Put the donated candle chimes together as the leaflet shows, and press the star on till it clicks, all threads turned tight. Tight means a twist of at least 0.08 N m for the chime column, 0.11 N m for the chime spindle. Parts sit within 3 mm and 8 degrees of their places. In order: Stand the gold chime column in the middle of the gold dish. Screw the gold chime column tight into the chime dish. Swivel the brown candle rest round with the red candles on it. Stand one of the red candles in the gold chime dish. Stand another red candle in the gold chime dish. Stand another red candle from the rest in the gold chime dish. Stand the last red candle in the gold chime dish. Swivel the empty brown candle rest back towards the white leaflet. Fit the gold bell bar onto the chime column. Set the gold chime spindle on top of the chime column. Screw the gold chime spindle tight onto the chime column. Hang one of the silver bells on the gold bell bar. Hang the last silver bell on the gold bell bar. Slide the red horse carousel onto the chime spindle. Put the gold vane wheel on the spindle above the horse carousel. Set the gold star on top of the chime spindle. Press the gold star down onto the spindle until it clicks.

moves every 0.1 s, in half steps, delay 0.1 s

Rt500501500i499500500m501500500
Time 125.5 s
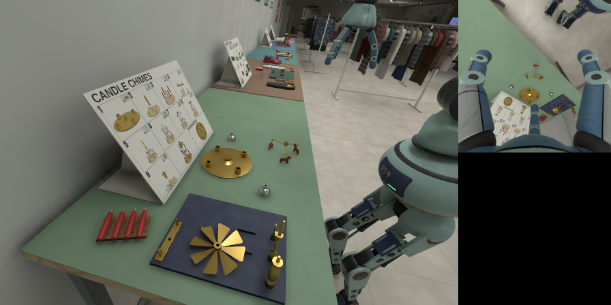C533 R592526434500600500501500400142t500418647i571541647m429541647e670446402

R494504489500496500500t500512500i490494500m510494500
R486510472500488502500
R475518449502480502500t500511499i491495499m509495499
R466524428503472504500t500507499i491495499m509495499
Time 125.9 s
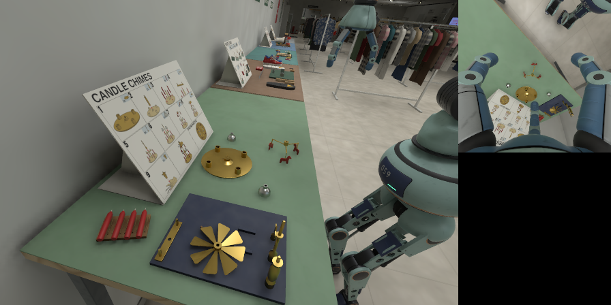C533 R589528428500600501509501400123t500430647i560535647m440535647e670446403

R456530411503466504500t500506500i490495500m510495500
R450534398505460503500t500505500i490494500m510494500
R447536390505460503500t500505500i489494500m511494500
R446536388503460506500t500507500i490494500m510494500
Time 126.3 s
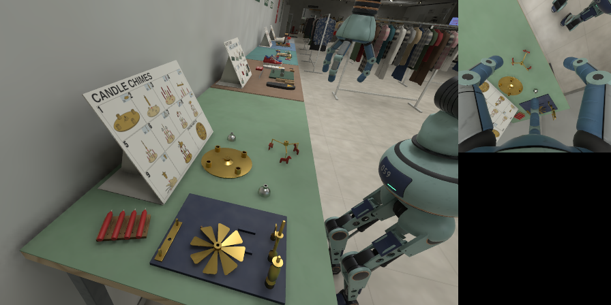C533 R580534411497600504533505406104t500437647i550529647m450529647e666446404

R446536388501462506500t500508500i490494500m510494500
R446538388501464506500t500509500i490494500m510494500
R449538390503466506500t500509500i490494500m510494500
R446538388503468506500t500509500i490494500m510494500
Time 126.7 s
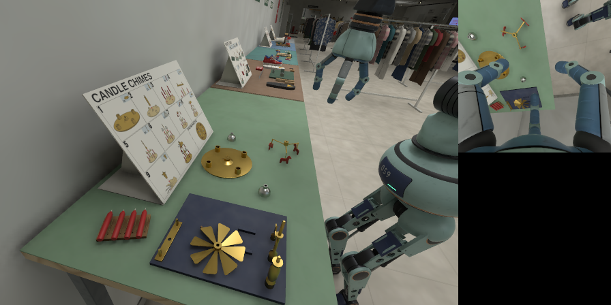C533 R567542384492600506560509420076t500448646i537521647m463521647e650450400

R447538390501472506500t500510500i490494500m510494500
R447538390501472506500t500512500i490494500m510494500
R447538390501474506500t500512500i489494500m511494500
R447538390501478506500t500512500i496497500m505497500
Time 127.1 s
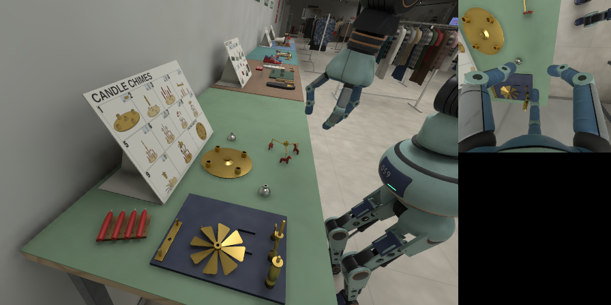C533 R555550360488599506575513435049t500461647i525515647m475515647e636456390

R447538390499482508500t500512500i495497500m505497500
R447538392499482508500t500506500i499499500m501499500
R447536392499484508500t500507497i487493495m513493495
R447538390499488508500t500505500i499500500m501500500
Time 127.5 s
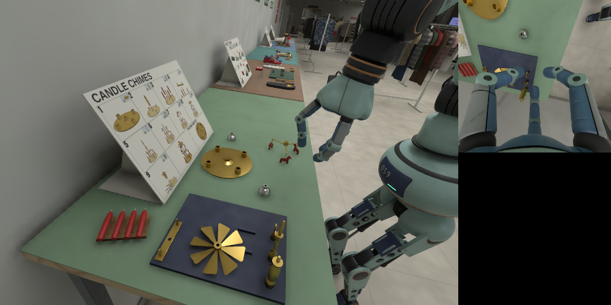C533 R544558337483598505582517445033t500472646i520511646m480511646e623468377

R447538392497490508500t500508498i490495496m510494496
R447538392497492506500t500515495i484491491m516491491
R447538394495494507500t500499501i504502501m496502501
R445538394495496509500
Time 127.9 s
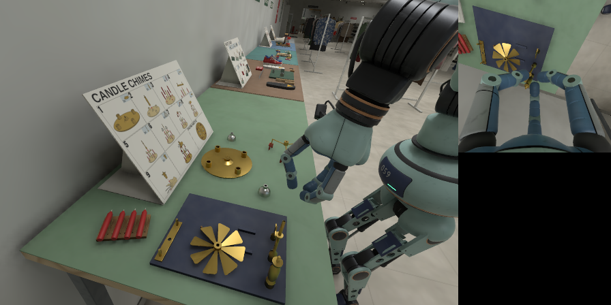C533 R533565316479598503584520450007t500484643i508505641m492505641e615480366

R453538408495496509500t500492504i513507506
R464540426
R476540455
R487540480m499501501
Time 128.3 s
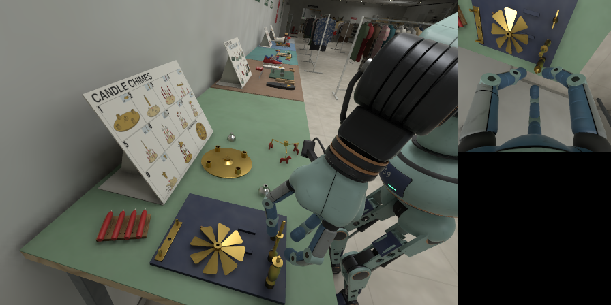C533 R524573298475597501585522451030t500476647i520511646m480511646e608503353

R495528497498500502500
R498514500498500502500
hold
hold
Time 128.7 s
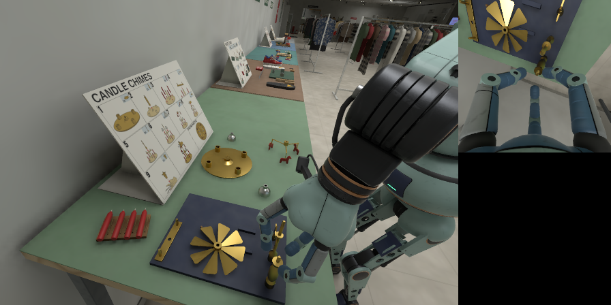C533 R523578297474597500584522451032t500476647i520512646m479512647e607509351

hold
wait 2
R500514502
R501528504
R501540504
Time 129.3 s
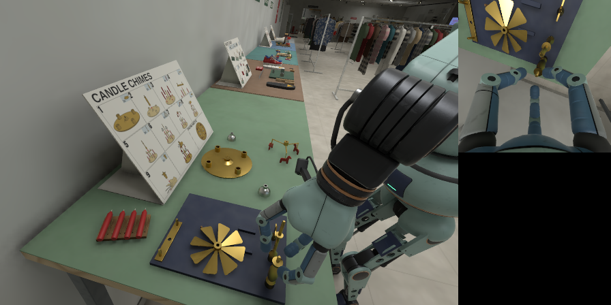C533 R523581297474597500584522451032t500476647i520512646m479512647e606509351

R500544502
R500540500
R500532500
R500516500
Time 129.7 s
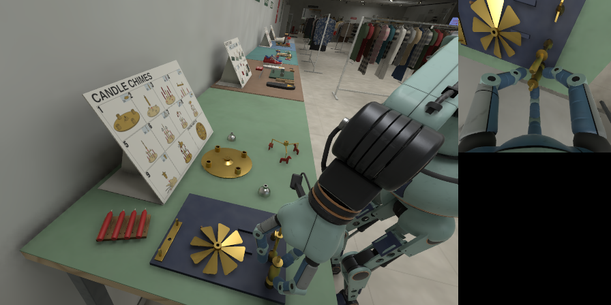C533 R523589297474597500584522451032t500476647i520512646m479512647e606511351

hold
R500500500
Rt500506500i496498500m505497500
hold
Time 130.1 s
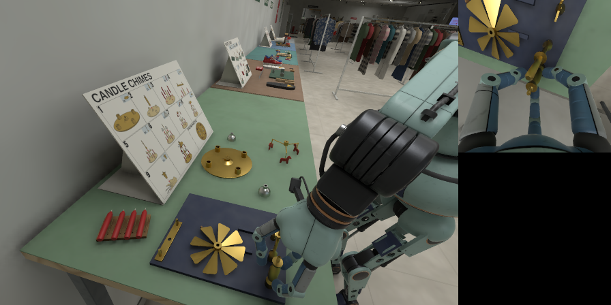C533 R524590297474597500584522451031t500476647i520512646m479512647e606512351

Rt500506500i496498500m505497500
Rt500506500i496498500m505497500
Rt500506500i496498500m505497500
Rt500506500i496498500m505497500
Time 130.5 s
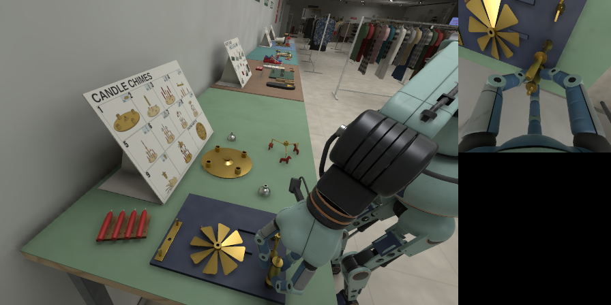C533 R523590297474597500584522451017t500485647i515509647m486508647e606512351

Rt500500499i500499500m505497500
Rt500504498i496497498m505497498
Rt500508496i490494495m509494494
Rt500512495i487493493m512493492
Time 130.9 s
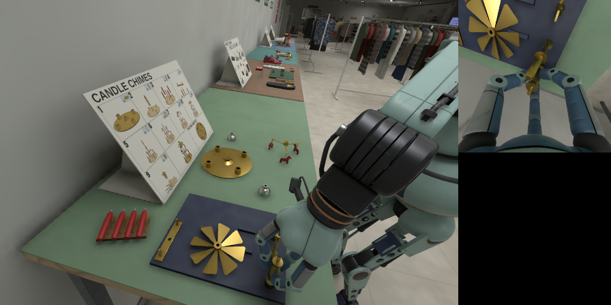C533 R524590297474597500584522451015t500485647i515508647m488507648e606512351

Rt500509496i489494494m509495494
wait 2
Rm510494494
hold
Ri489493494
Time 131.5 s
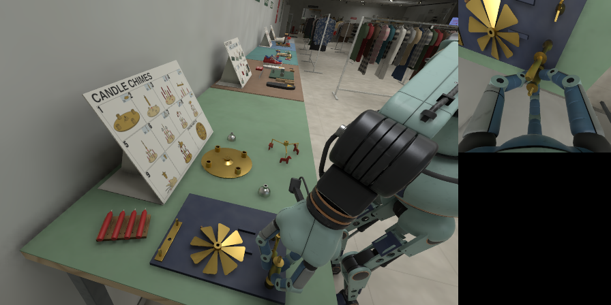C533 R524590297474597500584522451013t500487647i514509646m488507646e606512351

Rt500509496
R500498500m511493494
R500488500i488493494
R500474500t500509495
R498462502498504500500t500510495i488492493m512493493
R494456503496512501500i487492493
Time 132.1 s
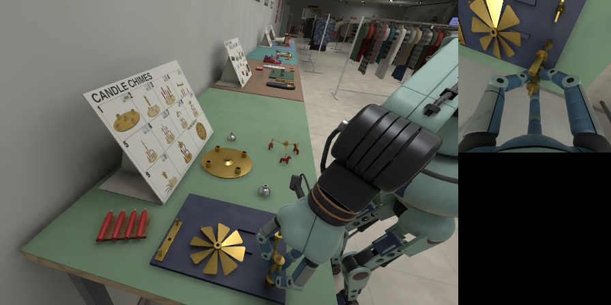C533 R523586297474597500584522451013t500487646i514509647m488507647e606510351

R485454508492532503500t500510495i486491492m513492492
R476458513486552504500
R468464520480566505500
R463470527476570505500
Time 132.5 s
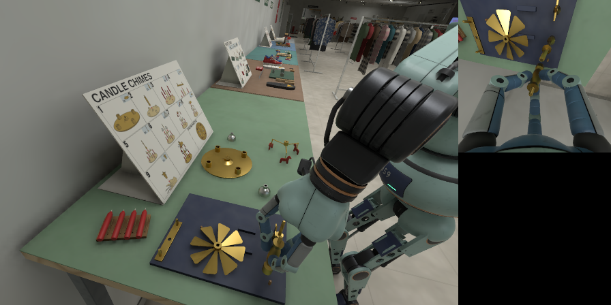C533 R520578299472596500570520432013t500487646i514509646m488507646e606509352

R457470542476566503500
R450470559480554503500
R449480586492526499500
R452488606503494495500
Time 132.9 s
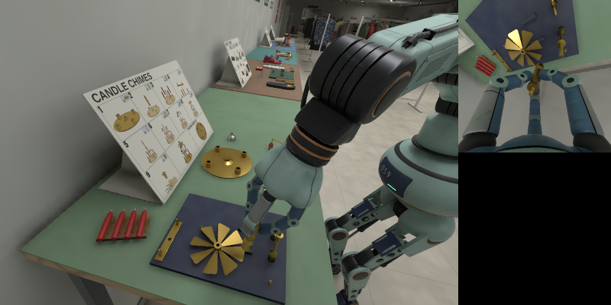C533 R511572308469595498530508405013t500487646i514509646m488507646e603509357

R459494613511470492500
R462496618515458492500
R466498620515450492500
R470498619513446492500
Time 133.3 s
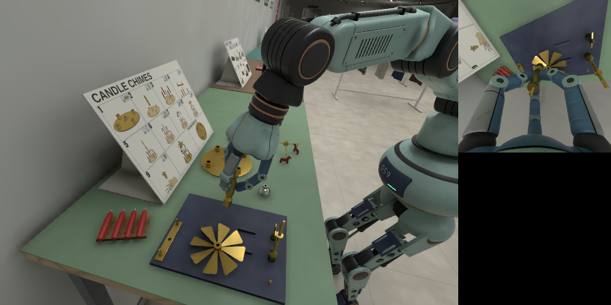C533 R502570332474597499545512412013t500487646i514509646m488507646e597507368

R480498620511448494500
R492500620510452497500
R504500621508456499500
R515502621506458501500
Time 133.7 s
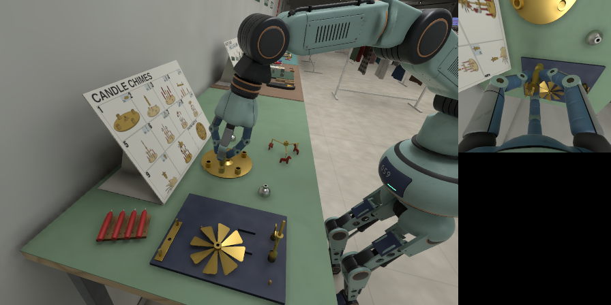C533 R498570358479598498575515436013t500487646i514509646m488507646e594502382

R522508616505464503500
R523514610505468503500
R520530588505476503500
R514542559503486504500
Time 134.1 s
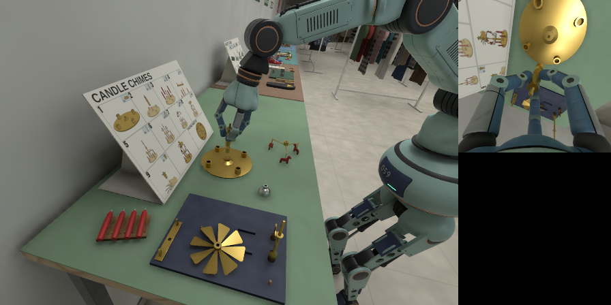C533 R502572383478597496590519460013t500487646i514509646m488507646e599489395

R508544529502492502500
R503534508
R500520500
hold
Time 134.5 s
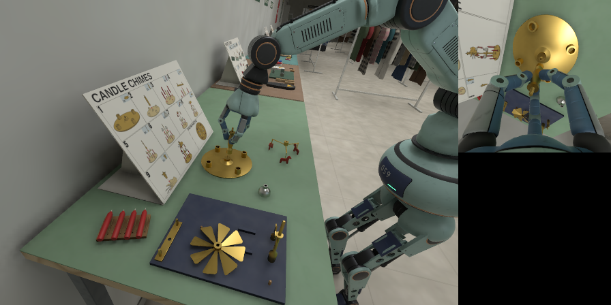C533 R504582391476597495592521467013t500487646i514509646m488507646e599489399

hold
hold
hold
Rm513493493
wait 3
R500502500
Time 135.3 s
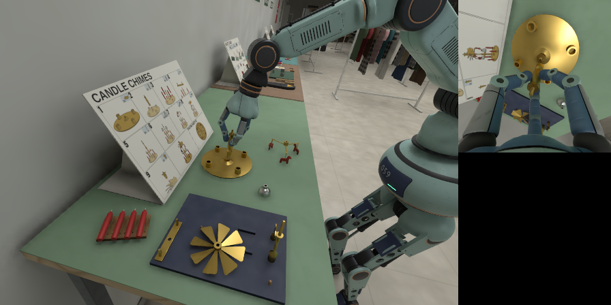C533 R504582391476597496592521467013t500487646i514509646m489507646e599489399

R497504505500500498500
R495504509501500496500
R495504511
R495504509502500498500
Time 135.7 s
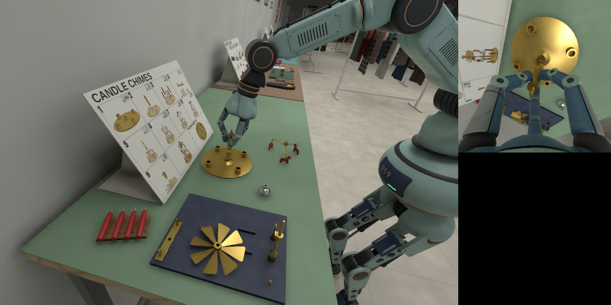C533 R503583392478598496592519467013t500487646i514509646m489507646e598491400

R495504507502500498500t501510495i485491491
R497506505502500498500
R498506502
R500506500
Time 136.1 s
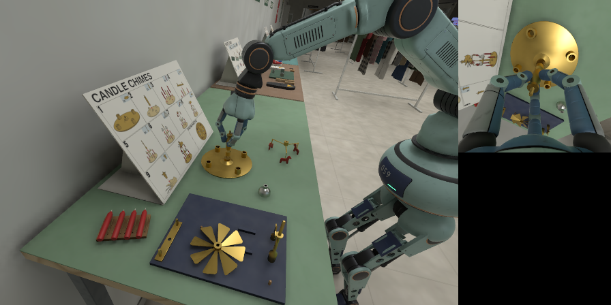C533 R503584393480598497593518467013t500487646i514509646m488507646e596493400

R500506500
R500506500
R500508500
R500510500
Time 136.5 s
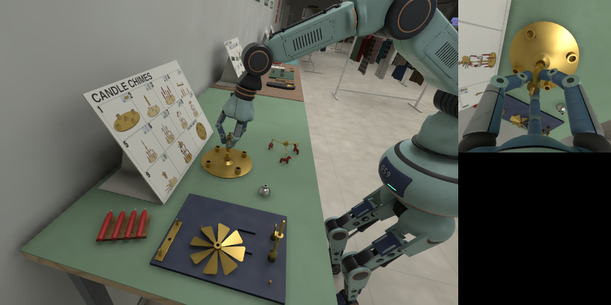C533 R503586393480598497593518467013t500487646i514509646m488507646e596493400

hold
R500498500
hold
R500500500
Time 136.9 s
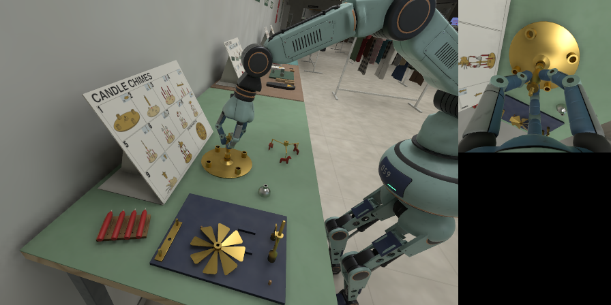C533 R502586393480598497593518467013t500487646i514508646m488507646e596494400

hold
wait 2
R502500498500548498500
R502498498500598498500t501509496i487491493m512494494
R502498498500616500500
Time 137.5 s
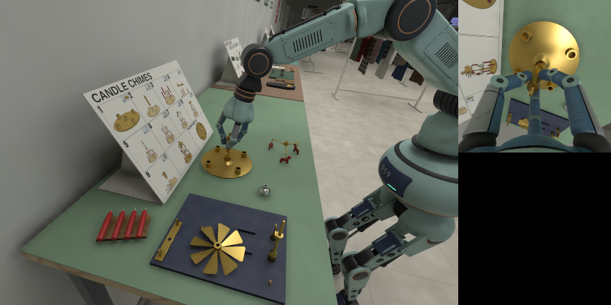C533 R502586393481598504576517438013t500487646i514508646m488507646e595495398

R501500496502616500500
R500500498502618500500t501509496i487493493m511495494
R500500498502618500500t501509496m510495494
R502500498500618500500t501509496
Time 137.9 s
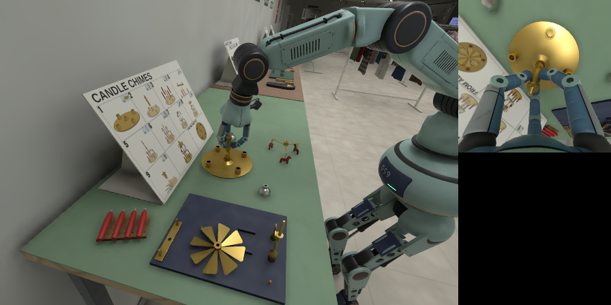C533 R502586394489598517512518402013t500486647i514508646m488507647e593500394

R502500498500612500500t501509496
R502500498500582500500
R502500498500552500500
R502500498500538500500
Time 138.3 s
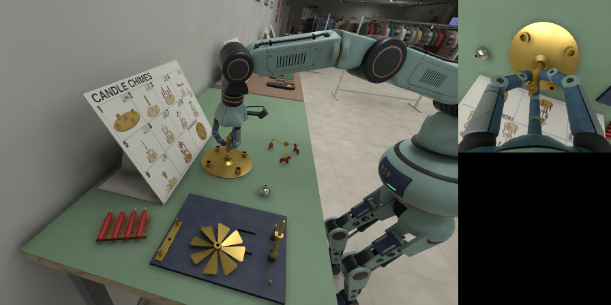C533 R502586394502598520446518418013t500487647i514508646m488507646e587517392

R504500497500530500500e486596498
R504500497500518500500e492572499
hold
hold
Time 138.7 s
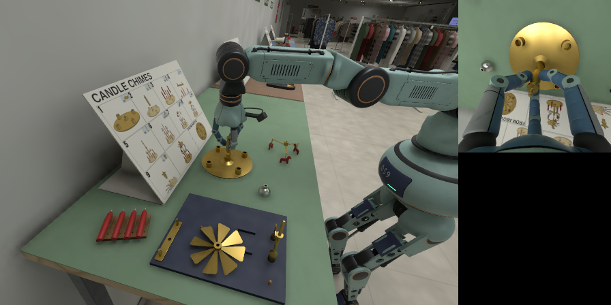C533 R503586393506598520431518430013t500487647i513509646m487508646e585534392

R502500500
hold
hold
R500498500500500500500
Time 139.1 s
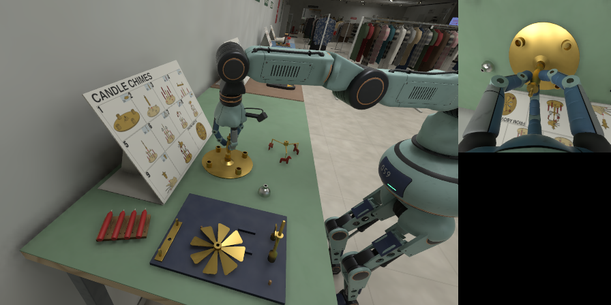C533 R503586393506598520431518430013t500487647i513509646m487508646e585535392

hold
hold
hold
R500498500500500500500
hold
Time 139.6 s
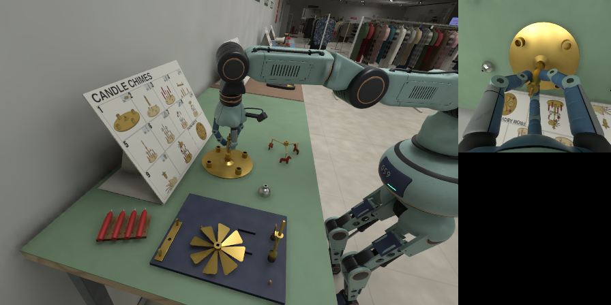C533 R503586393506598520431518430013t500487647i513509646m487508646e585534392

hold
hold
hold
R498500500492496501500t500504498i494495497m507497497e506434511
R498498502482496504500t500501500i499500500m501500500
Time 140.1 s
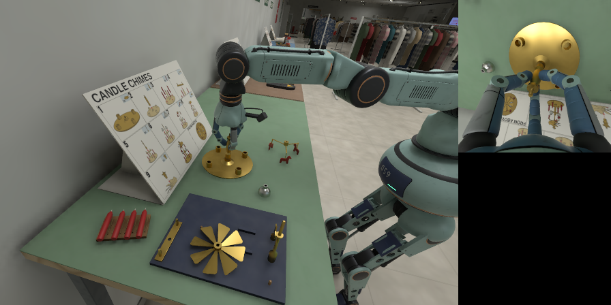C533 R503586393506598518431517429013t500487647i514508646m488507646e585528393

R502498502477498507500t500499500i501502500m498502500
R500498502475498507500t500496500i503502500m496502500
R500498502479498507500i504502500m496502500
Ri502501500m498502500
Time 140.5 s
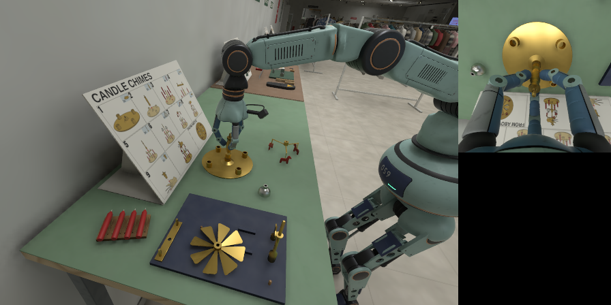C533 R503586393501600502432502427020t500483647i516510647m484509647e588512398

Rt500497500m499501500
Ri500499500
hold
R500500500500478500500
R500500500500434500500
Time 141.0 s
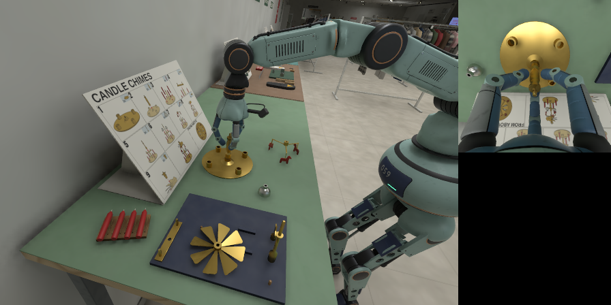C533 R503586393500600500433500426023t500480647i517510647m483510647e588511399

R500500500500398500500
R500500500500386500500
R500500500500384500500
R500500500500384500500
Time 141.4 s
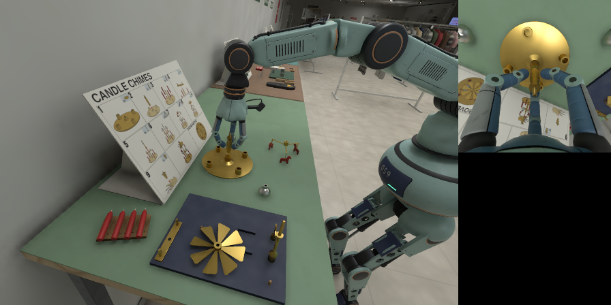C533 R503586393500600500490500401023t500480647i517510647m483510647e588510399

R500500500500382500500
R500500498500384500500
R500500498500386500500
R502500500500384500500
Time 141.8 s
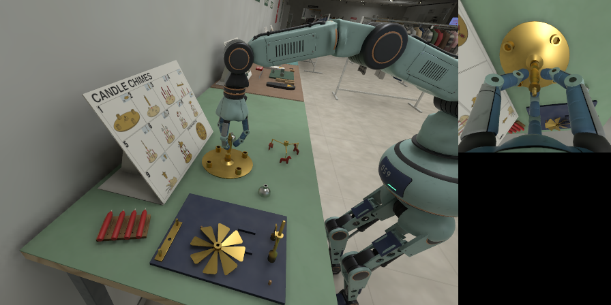C533 R503586393500600500576500435023t500480647i517510647m483510647e588511399

R500498500500406500500
R500498500500452500500
hold
R500500500500498500500
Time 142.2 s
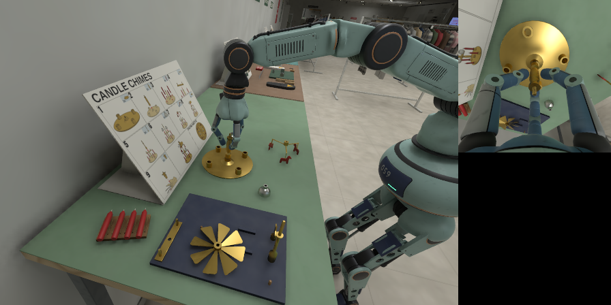C533 R503586393500600500599500483023t500480647i517510647m483510647e588511399

hold
hold
Rt500506500i496497500m504497500
hold
Rt500506500i495497500m504497500
